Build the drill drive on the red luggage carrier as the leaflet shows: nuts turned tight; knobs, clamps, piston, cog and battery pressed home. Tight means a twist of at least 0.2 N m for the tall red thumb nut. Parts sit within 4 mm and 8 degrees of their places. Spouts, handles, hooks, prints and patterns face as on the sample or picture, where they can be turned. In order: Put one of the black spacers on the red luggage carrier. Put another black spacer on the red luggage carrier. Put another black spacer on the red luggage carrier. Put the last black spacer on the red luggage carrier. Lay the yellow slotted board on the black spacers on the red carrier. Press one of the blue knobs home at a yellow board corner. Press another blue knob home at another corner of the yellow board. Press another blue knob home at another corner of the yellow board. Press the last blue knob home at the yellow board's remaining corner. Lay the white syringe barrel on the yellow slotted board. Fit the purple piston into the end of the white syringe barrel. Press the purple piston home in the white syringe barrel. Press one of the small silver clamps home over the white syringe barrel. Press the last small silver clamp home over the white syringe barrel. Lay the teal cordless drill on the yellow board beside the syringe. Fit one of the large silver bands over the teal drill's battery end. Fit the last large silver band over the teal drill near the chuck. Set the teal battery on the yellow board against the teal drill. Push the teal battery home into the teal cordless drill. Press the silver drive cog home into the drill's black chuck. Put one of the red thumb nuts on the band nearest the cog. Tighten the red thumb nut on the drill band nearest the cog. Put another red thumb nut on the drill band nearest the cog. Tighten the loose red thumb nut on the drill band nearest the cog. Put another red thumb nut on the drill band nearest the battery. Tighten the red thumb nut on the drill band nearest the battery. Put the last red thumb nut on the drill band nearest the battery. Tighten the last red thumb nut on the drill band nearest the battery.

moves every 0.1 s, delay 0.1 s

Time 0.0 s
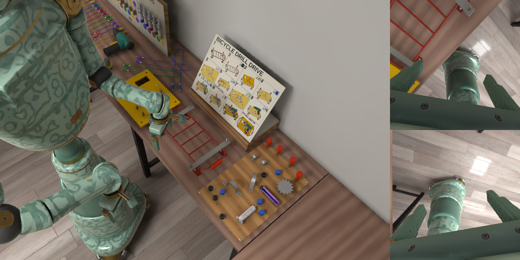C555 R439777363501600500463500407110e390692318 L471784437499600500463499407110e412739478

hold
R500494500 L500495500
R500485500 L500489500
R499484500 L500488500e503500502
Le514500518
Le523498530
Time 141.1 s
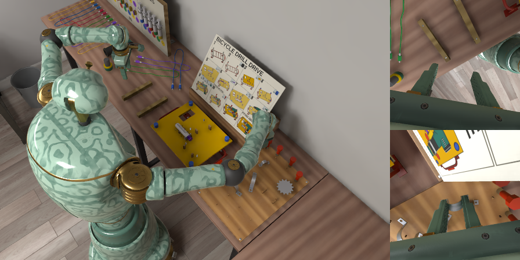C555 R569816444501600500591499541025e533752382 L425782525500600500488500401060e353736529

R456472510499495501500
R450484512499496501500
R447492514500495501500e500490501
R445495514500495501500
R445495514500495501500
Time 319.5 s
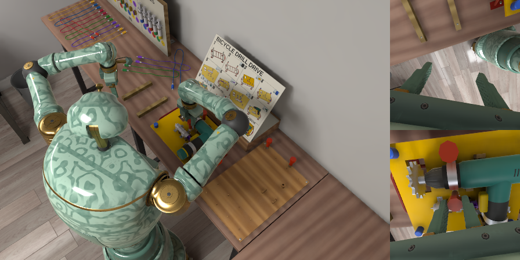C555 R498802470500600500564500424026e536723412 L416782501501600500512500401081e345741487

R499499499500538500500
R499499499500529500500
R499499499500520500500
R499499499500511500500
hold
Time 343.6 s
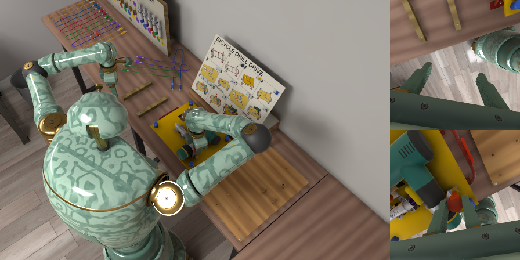C555 R505802434501600500527500404026e549710390 L416782500501600500512500401081e345741487

hold
hold
R499499500500500500510
R499499500500500500508
hold
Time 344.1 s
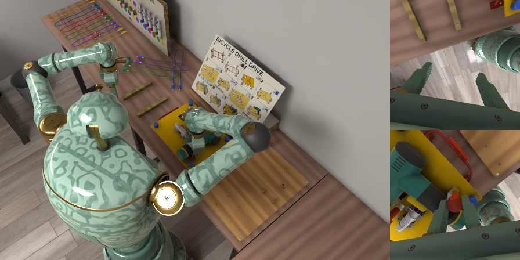C555 R505802434500600500514500401027e549710390 L416782501501600500512500401081e345741487

hold
R501500499500493500500
R501500499500474500500
R500499499500456501500
R500499500500448500500
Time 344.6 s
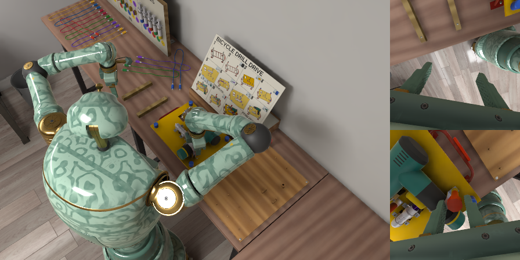C555 R505802434500600500530500405034e549711389 L416782501501600500512500401081e345741487

R500500500500448500500
R500500499500447500500
R500500499500447500500
R500500500500447500500
R499500500500447500500
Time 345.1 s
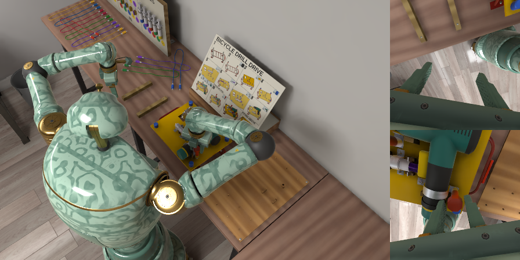C555 R505802434500600500596500471034e553719388 L416782501501600500512500401081e345741487

R500500500500448500500
R500500499500447500500
R500500499500447501500
R500499500500448501500
R500499500500447500500
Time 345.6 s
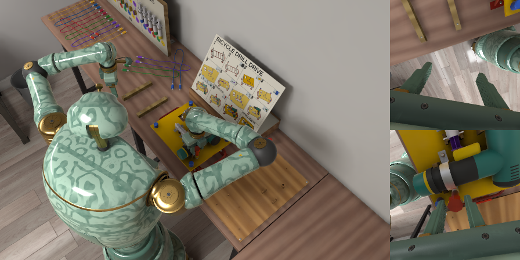C555 R505802434500600500577500564034e556727386 L416782501501600500512500401081e345741487

R500500499500448500500
R500500499500448500500
R500500500501447500500
R500500500501448500500
R499500500500447500500
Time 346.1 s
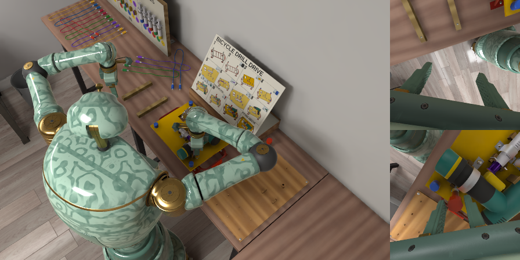C555 R505802434500600500490500600034e557734386 L416782501501600500512500401081e345741487

R499500499500448500500
R500500499500448500500
R500499500500448500500
R500499500500447501500
R500500500500447501500
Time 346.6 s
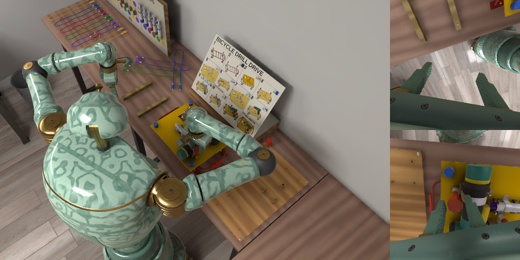C555 R505802434501600500412501547034e558741385 L416782500501600500512500401081e345741487

R500500499500448500500
R500500499500447500500
R499500500500448500500
R500500500500447501500
R500500500500454501500
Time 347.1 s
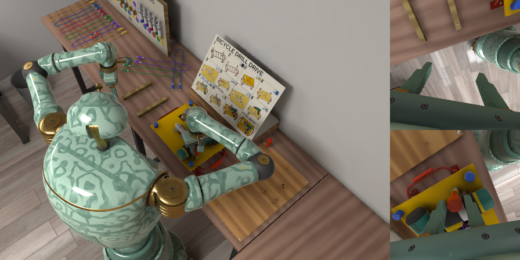C555 R505802434501600500412500453034e558748385 L416782500501600500512500401081e345741487

R500500499500474500500
R499500499500491500500
hold
R500499500500500500483
hold
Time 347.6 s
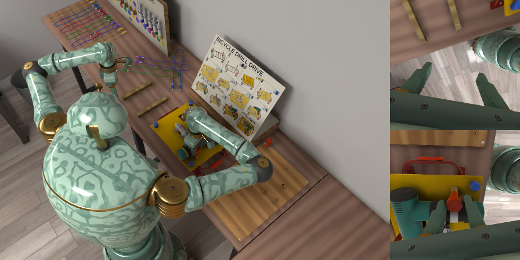C555 R505802434500600499440500420034e558752384 L416782501501600500512500401081e345741487

hold
hold
R500499499500507500500
R500499499500527500500
R500499499500544500500
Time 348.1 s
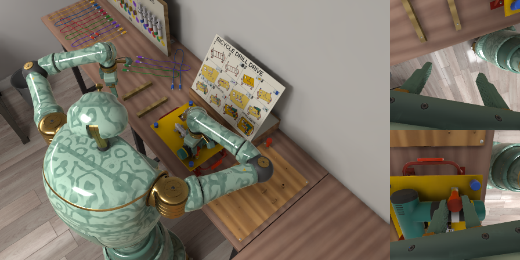C555 R505802434500600500433500425026e558751384 L416782501501600500512500401081e345741487

R500499499500552499500
R499499499500552499500
R500499499500553499500
R500499499500552499500
R499499499500552499500
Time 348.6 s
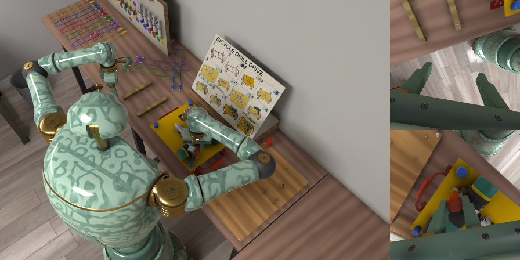C555 R505802434500600500401500512026e558744385 L416782501501600500512500401081e345741487

R499499499499553499500
R499499499499553499500
R499499499499552499500
R499499499499553499500
R499499499499553499500
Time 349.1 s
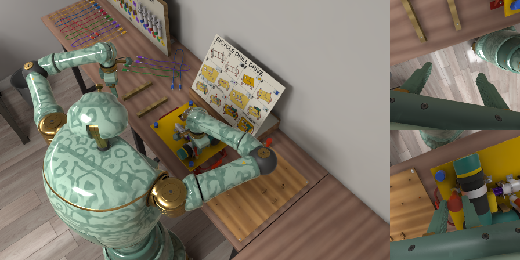C555 R505802434500600501455499589026e558737385 L416782500501600500512500401081e345741487

R499499499499552499500
R499499499499552500500
R499499499499553500500
R499499499499553500500
R499499499499552500500
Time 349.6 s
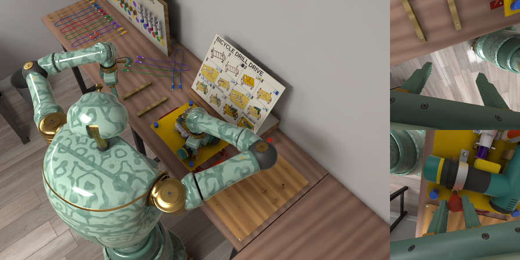C555 R505802434500600501548499588026e557730386 L416782500501600500512500401081e345741487

R499499499499553500500
R499499500499553500500
R499499500499552500500
R499499500499553501500
R499499500500553501500
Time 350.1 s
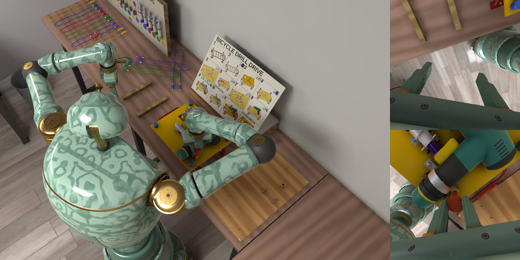C555 R505802434501600500598499518026e555723387 L416782500501600500512500401081e345741487

R499499500500553500500
R499499500500552500500
R499499500500553500500
R499499500500552500500
R499499500500552500500
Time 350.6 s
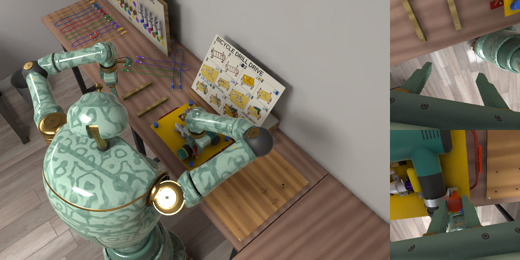C555 R505802434501600500562499422026e551715389 L416782500501600500512500401081e345741487

R499499500500547500500
R499499500500527500500
hold
hold
R499499500500500500510
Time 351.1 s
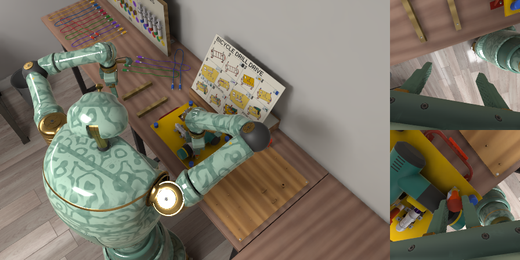C555 R505802434500600500514500401026e548709390 L416782500501600500512500401081e345741487

R499499500500500500509
R500499499500499500500
R500500499500484500500
R500500499500463500500
R500500500500450500500
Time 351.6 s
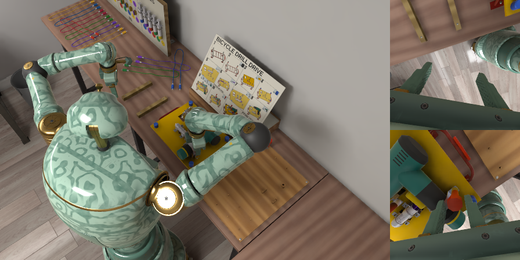C555 R505802434500600500529500404035e549710390 L416782501501600500512500401081e345741487

R500500500500447500500
R500500499500448500500
R500500499500447500500
R500499499500447500500
R500499500500448501500
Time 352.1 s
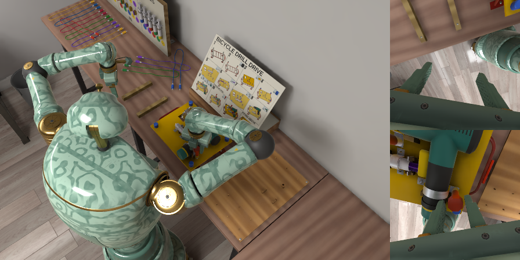C555 R505802434501600500593499462035e553718388 L416782501501600500512500401081e345741487

R500500500500448501500
R500500500500448500500
R500500499500447500500
R500500499500447500500
R500500500500447500500
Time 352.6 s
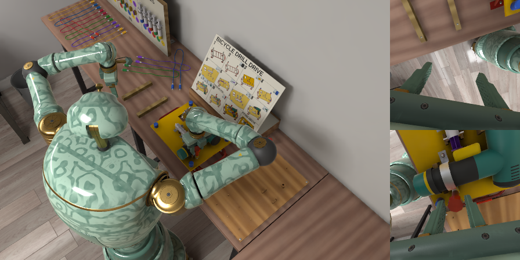C555 R505802434500600499577500563035e556726387 L416782501501600500512500401081e345741487

R500500500500447500500
R500500500500447500500
R500500499500447500500
R500499499500448501500
R500499500501448501500
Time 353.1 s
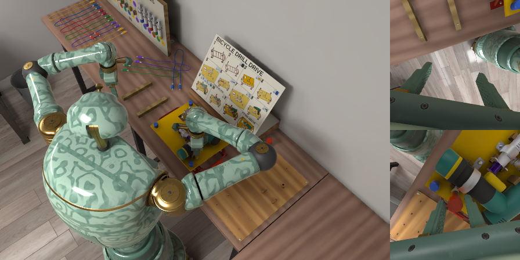C555 R505802434500600499489501599035e557733386 L416782501501600500512500401081e345741487

R500500500501448500500
R500500499500448500500
R499500500500448500500
R500500500500447500500
R500500499500447500500
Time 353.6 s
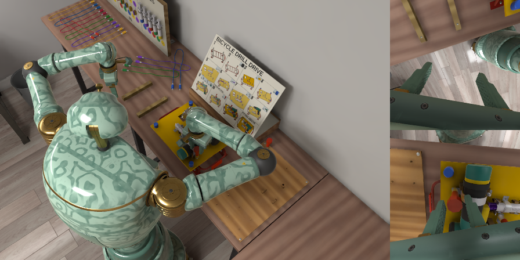C555 R505802434501600500412501547035e558740385 L416782501501600500512500401081e345741487

R500500499500448501500
R500500500500448501500
R500500500500447500500
R499499500500448500500
R499499499500448501500
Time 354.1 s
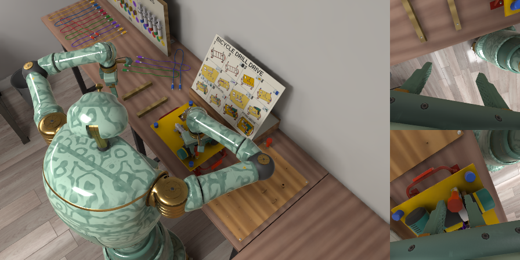C555 R505802434501600499412500453035e558747385 L416782501501600500512500401081e345741487

R500500499500463501500
R500500499500484500500
R500500500
R499500500500500500482
hold
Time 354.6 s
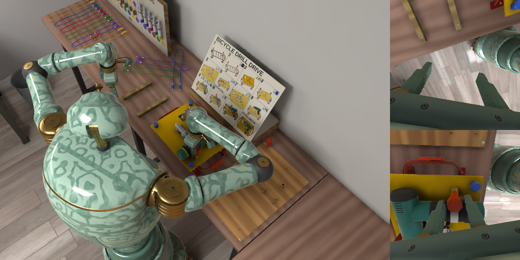C555 R505802434500600499440500420030e558751385 L416782501501600500512500401081e345741487

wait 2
R500499499500501500500
R500499499500516500500
R500499499500537500500
R499499499500549500500
R499499499500553500500
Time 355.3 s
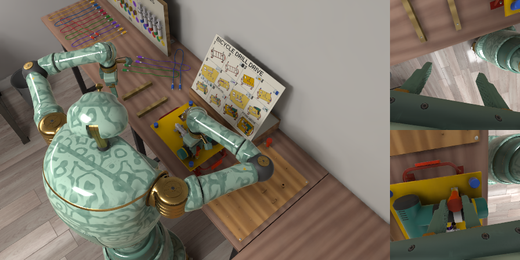C555 R505802434500600499428500431026e558749385 L416782501501600500512500401081e345741487

R499499499500553499500
R499499499500553499500
R499499499500553499500
R499499499500553499500
R499499499500553499500
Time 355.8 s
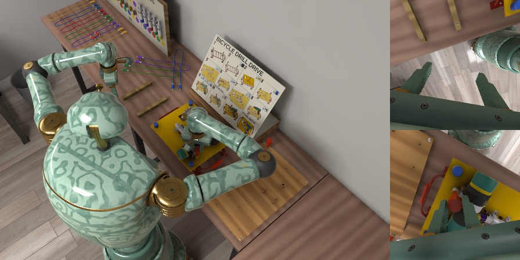C555 R505802434500600500405500530026e558742385 L416782501501600500512500401081e345741487

R499499499499553499500
R499499499499554499500
R499499499499553499500
R499499499499552499500
R499499499499552499500
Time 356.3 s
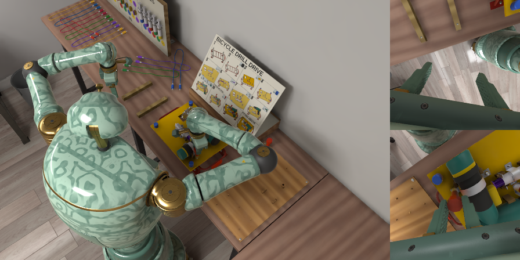C555 R505802434500600501473499596026e558735385 L416782500501600500512500401081e345741487

R499499499499553500500
R499499499499553500500
R499499499499553500500
R499499499499553500500
R499499499499552500500
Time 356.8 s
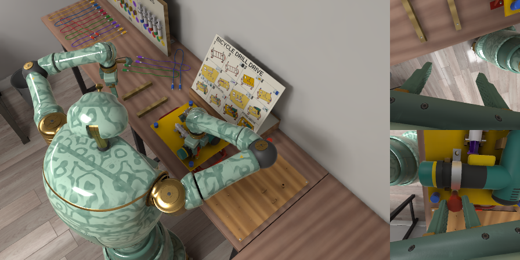C555 R505802434500600501565499576026e556728386 L416782500501600500512500401081e345741487

R499499499499553500500
R499499499499553500500e496490503
R499499500499553501500
R499499500499553501500
R499499500500553500500
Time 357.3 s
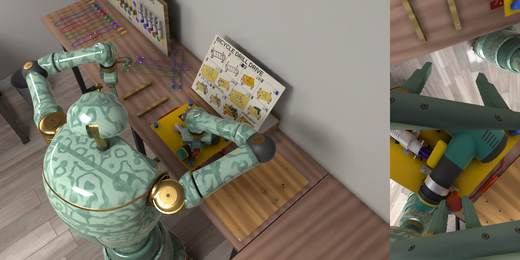C555 R505802434501600500599499489026e554721388 L416782501501600500512500401081e345741487

R499499500500552500500
R499499500500552500500
R499499500500552500500
R499499500500552500500
R499499500500537500500
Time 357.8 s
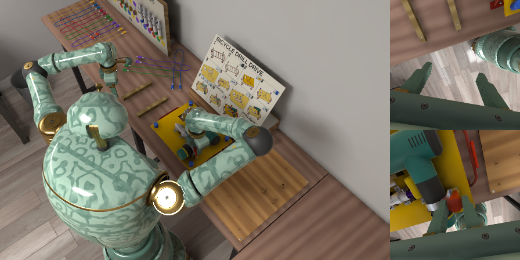C555 R505802434500600500546500411026e550713389 L416782500501600500512500401081e345741487

R499499499500517500500
hold
hold
R499499500500499500510
R499499500500499500509
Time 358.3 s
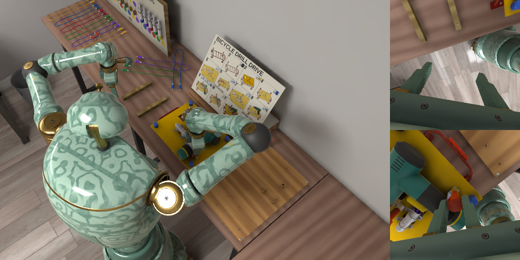C555 R505802434500600500513500401026e549710390 L416782501501600500512500401081e345741487

hold
R500500499500484500500
R501500499500463500500
R500500499500451500500
R500500500500448500500
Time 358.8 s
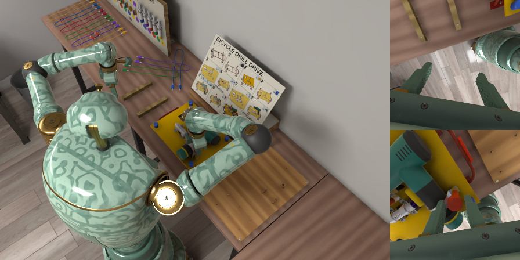C555 R505802434500600500539500408035e550713389 L416782501501600500512500401081e345741487

R500500500500447500500
R500499500500447500500
R500499499500447500500
R500500499500448500500
R500500500500448500500
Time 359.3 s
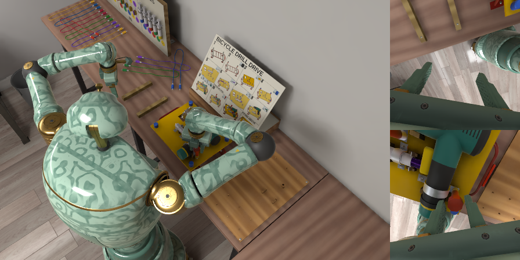C555 R505802434501600500598499481035e554720388 L416782501501600500512500401081e345741487

R500500500500447500500
R500500500500448500500
R500500499500448500500
R500500499500448501500
R499500499500447501500
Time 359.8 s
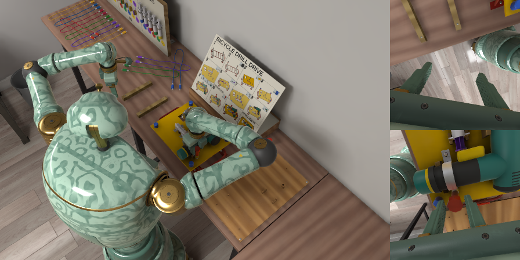C555 R505802434501600500571500570035e556728386 L416782501501600500512500401081e345741487

R499500500500447500500
R500500500500447500500
R500499500500447500500
R500499499500448500500
R500500499500448500500
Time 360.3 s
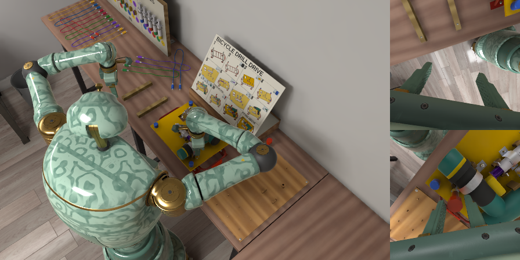C555 R505802434500600499480501598035e557735386 L416782501501600500512500401081e345741487

R500500500501447500500
R500500500501447501500
R500500499500448501500
R500500499500448500500
R500500500500448500500
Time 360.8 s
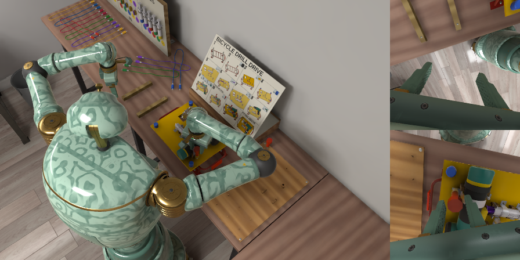C555 R505802434500600500407500538035e558742385 L416782500501600500512500401081e345741487

R499500500500448500500
R499500500500447500500
R500499499500448500500
R500499499500449501500
R500500500500463501500
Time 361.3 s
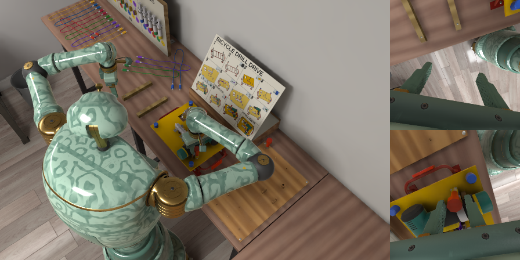C555 R505802434501600499417500444035e558749385 L416782501501600500512500401081e345741487

R500500500500484500500
hold
R499499500500500500482
hold
hold
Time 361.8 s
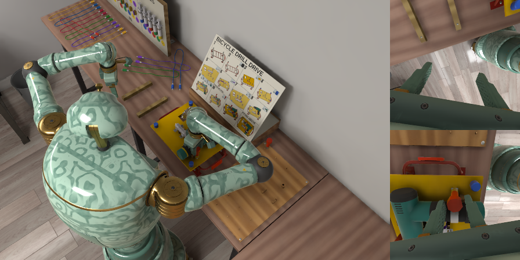C555 R505802434500600499440500420027e557751385 L416782501501600500512500401081e345741487

hold
R500500499500501500500
R500500499500516500500
R500500499500538500500
R500500499500551500500
R500500499500554499500
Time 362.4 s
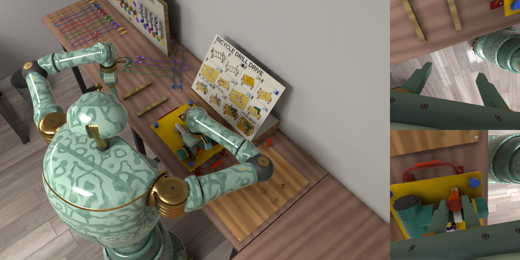C555 R505802434500600500421500439025e558749384 L416782501501600500512500401081e345741487

R500500499500553499500
R500500499500554499500
R500500499500554499500
R499500499500554499500
R499500499499554499500
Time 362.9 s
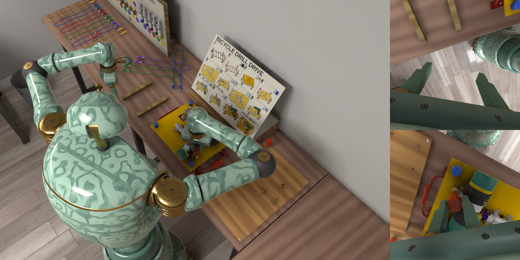C555 R505802434500600500403500524025e558742385 L416782501501600500512500401081e345741487

R499500499499555500500
R499500499499554500500
R499500499499553499500
R499500499499554499500
R499500499499555500500
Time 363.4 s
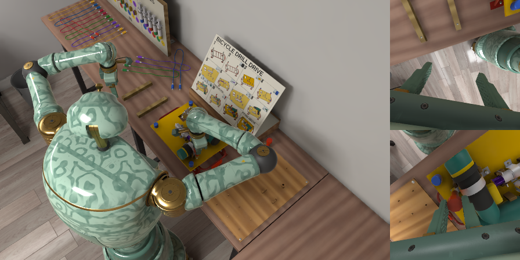C555 R505802434500600500468500595025e557735386 L416782500501600500512500401081e345741487

R499500499499554500500
R499500499499554500500
R499500499499554500500
R499500500499555500500
R499500500499555500500
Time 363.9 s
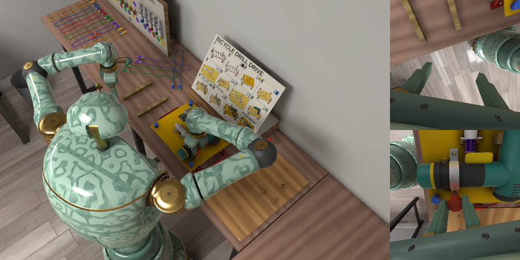C555 R505802434500600500571499571025e556727386 L416782500501600500512500401081e345741487

R499500500500554500500
R499500500500553500500
R499500500500553500500
R499500500500549500500
R499500500500541500500
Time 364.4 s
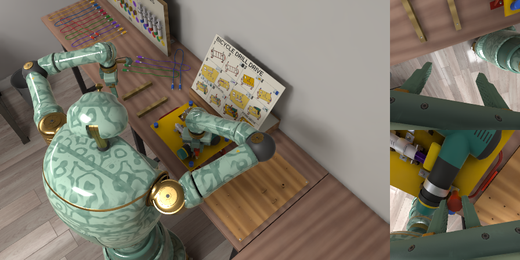C555 R505803434500600500597500477025e553720388 L416782500501600500512500401081e345741487

R499499500500532500500
R499499500500524500500
R499499500500514500500
hold
R499499500500502500500
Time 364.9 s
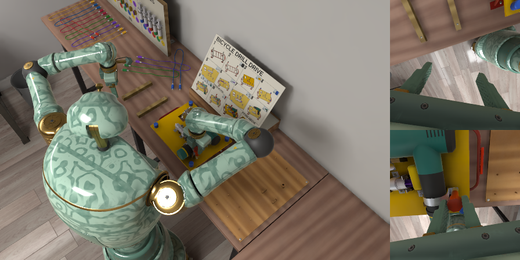C555 R505803434500600500573500431026e552716389 L416782500501600500512500401081e345741487

hold
R499499500500501500510
R500500499
hold
R500500499
